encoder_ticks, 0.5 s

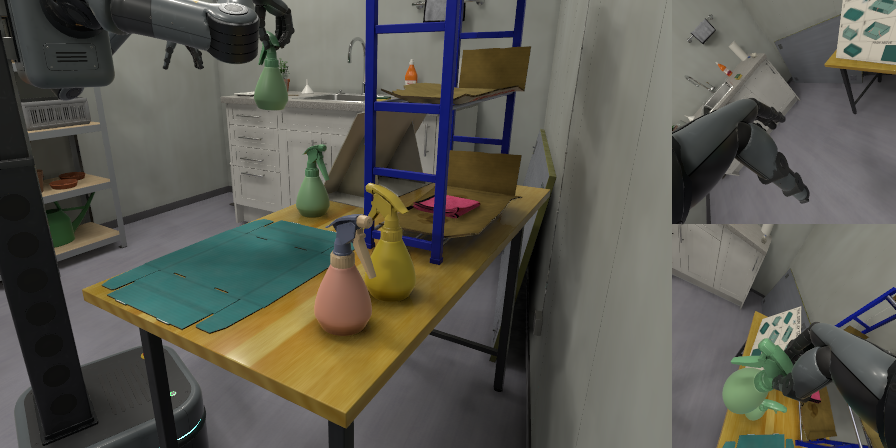R joints 50 56 -29 133 54 -104 64, 523 -140 443, -1 0 -100, 100 0 -1, 8, tips 17 30 123, 24 57 125, 6 53 124, -13 56 121. L joints 1 50 22 137 54 -99 24, 460 376 387, 0 0 -100, -100 0 0, 96, tips 17 13 122, 29 -106 123, 6 -107 125, -18 -107 121. Torso joints 728. Base. Camera -129 -1300 413, 56 76 -34, 80 -59 -1
2613,2690,1718,3556,2661,862,2782,8,17,30,123,24,57,125,6,53,124,-13,56,121,2056,2621,2295,3608,2658,920,2324,96,17,13,122,29,-106,123,6,-107,125,-18,-107,121,728,0,0,2048

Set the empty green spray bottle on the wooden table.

2611,2693,1721,3558,2661,860,2785,0,21,64,108,22,32,113,6,49,123,-13,50,118,2060,2623,2290,3609,2656,919,2329,96,17,13,122,29,-106,123,6,-107,125,-18,-107,121,728,16,-2,1903
